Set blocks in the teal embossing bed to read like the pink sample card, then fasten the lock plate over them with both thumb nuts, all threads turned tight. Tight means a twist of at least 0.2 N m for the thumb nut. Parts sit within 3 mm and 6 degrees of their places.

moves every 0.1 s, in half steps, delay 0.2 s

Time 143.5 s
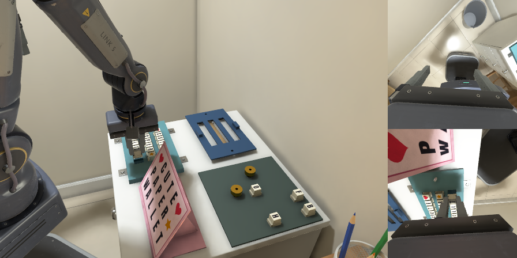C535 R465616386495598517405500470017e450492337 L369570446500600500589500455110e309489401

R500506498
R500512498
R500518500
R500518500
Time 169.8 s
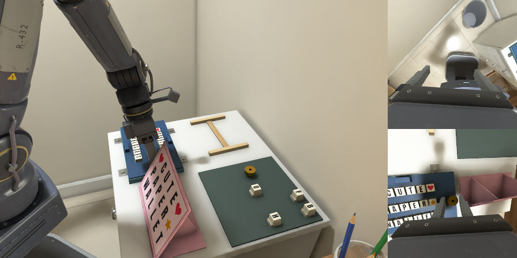C535 R477618377520596481539474412033e454495349 L369570446500600500589500455110e309489401

R498498500488440512500
R498500500495472507500
R498500498500494502500
hold
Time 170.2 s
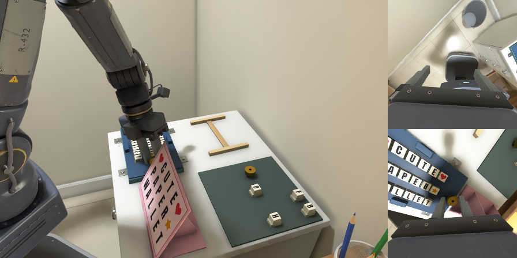C535 R477618377520596481582473449033e456496347 L369570446500600500589500455110e309489401

hold
R500498498498500500492
R500498498503518496500
R500498498510546490500
R500498498516576483500
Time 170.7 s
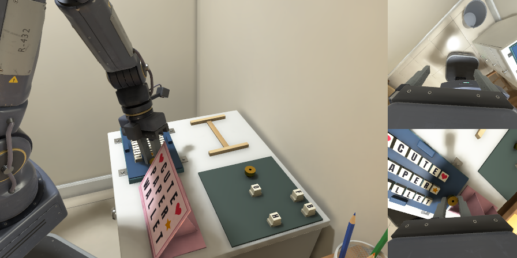C535 R477618377520596481582473450027e456496346 L369570446500600500589500455110e309489401

R500500498520600479500
R498500498523612478500e484494517
R498500498523616476500
R498500500523614478500
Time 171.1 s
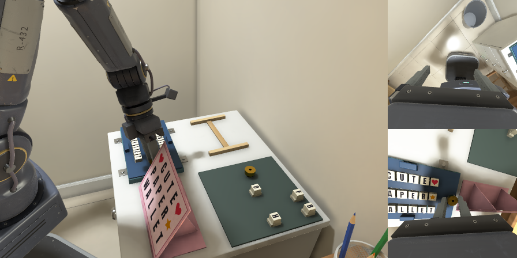C535 R477618377520596481545474414027e455495347 L369570446500600500589500455110e309489401

R500502500525614478504
R500502500525616476500
R500502500525618476500
R500500500525618476504
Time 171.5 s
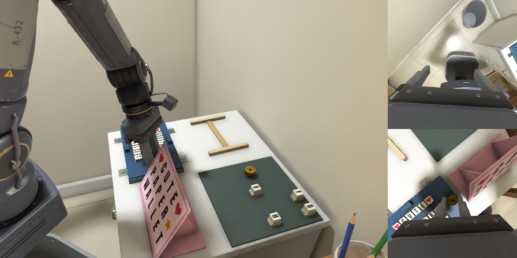C535 R477617377520596481461490408026e451494350 L369570446500600500589500455110e309489401

R500500500525616476500
R500498500522594480500
R500500500515564485500
R500500500511546488500
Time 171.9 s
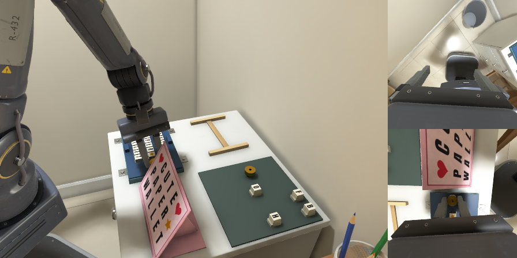C535 R477618377519596480405513470026e448493354 L369570446500600500589500455110e309489401

R500500500508540489500
R500500500508538491500
R500500500510538492500
R500500500510536490500
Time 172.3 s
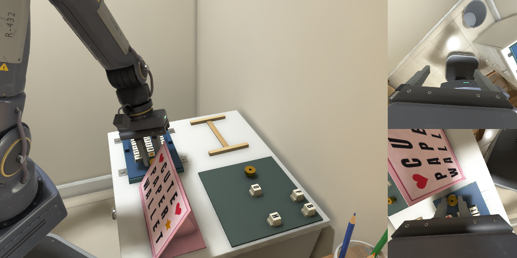C535 R477618377519596481403522511026e446493355 L369570446500600500589500455110e309489401

R500500500508536489500
R500500500508538491500
R500500500508538491500
R500500500508538491500
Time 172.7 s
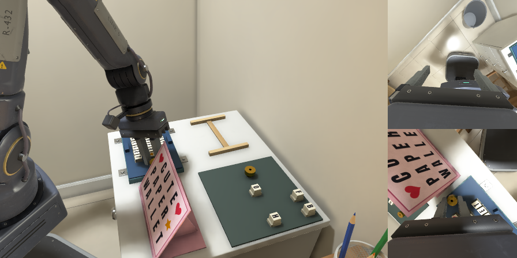C535 R477618377520596482410525535026e445493357 L369570446500600500589500455110e309489401

R500500500508538491500e484500517
R500500500512558488500
R500500500520588481500
R500502500523608476500
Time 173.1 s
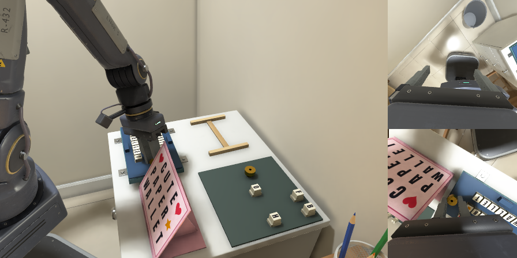C535 R477618377520596481427527563026e443493359 L369570446500600500589500455110e309489401

R500502498523614476500
R500502498525618476500
R500502498525618476500
R500502498525616476500
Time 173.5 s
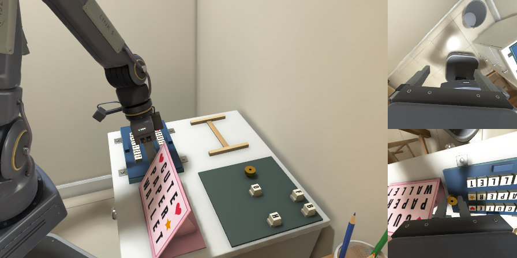C535 R477618377520596481491521597026e436493365 L369570446500600500589500455110e309489401

R500502498525614476500
R500500498525618474500
R500500498523614476500
R500498498520596479500
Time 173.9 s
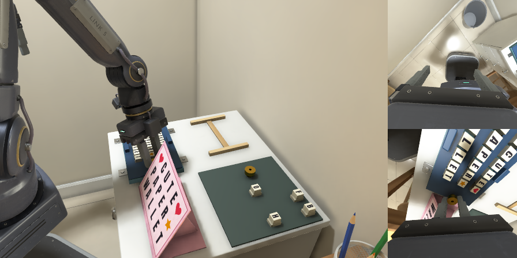C535 R477618377520596481571499571025e428495373 L369570446500600500589500455110e309489401

R498500498515568485500
R498500498511546488500
R500500498508538491500
R500500498508538491500
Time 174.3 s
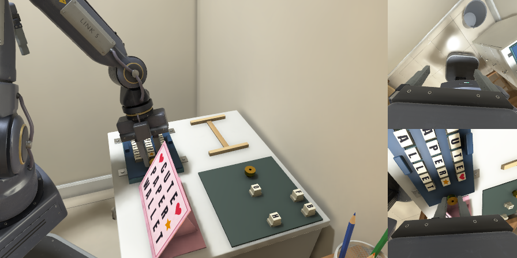C535 R477618377520596481598482509026e421498380 L369570446500600500589500455110e309489401

R500502498508538491500
R498502498511558486500
R498502498518588481500
R498502498520598479500e466530538
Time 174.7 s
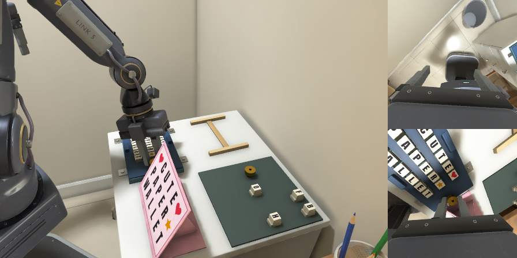C535 R477618377520596481595477479026e418500383 L369570446500600500589500455110e309489401

R498502498518588481500
R498502498511560488500
Re484520521
R498502498500506498500
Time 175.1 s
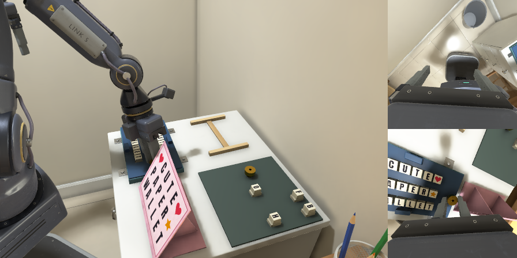C535 R477618377520596482561473425026e412505390 L369570446500600500589500455110e309489401

R498502498500500500500
R500500498500500500500
hold
hold
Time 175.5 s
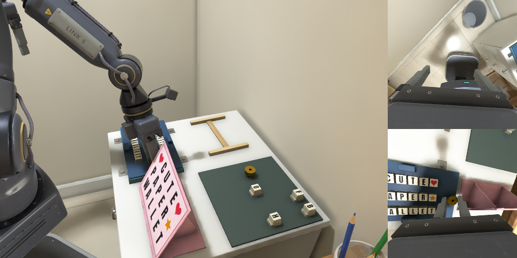C535 R477618377520596481550473418026e409507392 L369570446500600500589500455110e309489401

hold
hold
R500500498500500500510
R500500498500500500507
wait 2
R498498500497486504500
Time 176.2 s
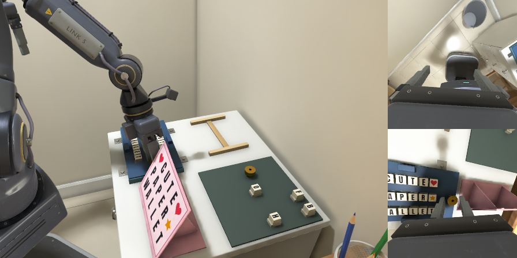C535 R477618377520596481550473417036e409507392 L369570446500600500589500455110e309489401

R498500498492460509500
R498502498485430513500
R498502498480406519500
R500500500477390522500
